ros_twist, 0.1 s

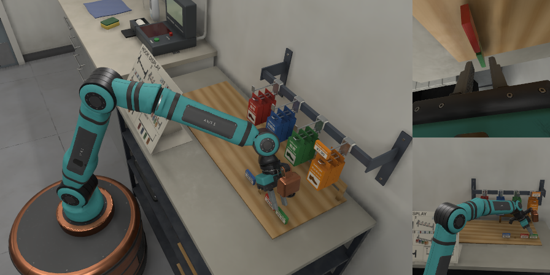R 470 -743 69, -14 -56 -82, 97 -26 1, 28. Base. Camera -208 -1056 1031, 51 51 -69, 72 -69 3

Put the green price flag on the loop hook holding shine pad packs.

twist: {linear: {x: -0.007, y: -0.032, z: -0.045}, angular: {x: 0.00, y: 0.00, z: 0.00}}
gripper: {position: 0.028}
cmd_vel: {linear: {x: 0.000, y: 0.000}, angular: {z: 0.00}}
